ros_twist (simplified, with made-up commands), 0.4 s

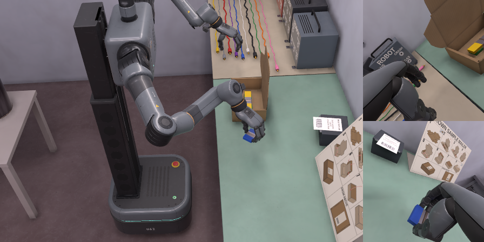R 528 -289 912, -1 0 -100, 81 -59 -1, 34, tips 17 18 124, 25 68 125, 6 68 124, -14 67 121. L 470 288 936, 4 -1 -100, -98 17 -4, 61, tips 17 -8 123, 27 -85 125, 6 -86 125, -16 -86 121. Base. Camera 350 -1508 2181, -6 72 -69, 100 2 -7

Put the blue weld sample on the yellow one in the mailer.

right_twist: {linear: {x: 0.016, y: 0.231, z: 0.016}, angular: {x: 0.00, y: 0.01, z: 0.45}}
right_gripper: {position: 0.019}
right_thumb: {thumb_x: 0.000, thumb_y: 0.000, thumb_z: 0.000}
right_index: {index_x: 0.000, index_y: 0.000, index_z: 0.000}
right_middle: {middle_x: 0.000, middle_y: 0.000, middle_z: 0.000}
right_ring: {ring_x: 0.000, ring_y: 0.000, ring_z: 0.000}
left_twist: {linear: {x: 0.000, y: 0.000, z: 0.000}, angular: {x: 0.00, y: 0.00, z: 0.00}}
left_gripper: {position: 0.060}
left_thumb: {thumb_x: 0.000, thumb_y: 0.000, thumb_z: 0.000}
left_index: {index_x: 0.000, index_y: 0.000, index_z: 0.000}
left_middle: {middle_x: 0.000, middle_y: 0.000, middle_z: 0.000}
left_ring: {ring_x: 0.000, ring_y: 0.000, ring_z: 0.000}
cmd_vel: {linear: {x: 0.000, y: 0.000}, angular: {z: 0.000}}
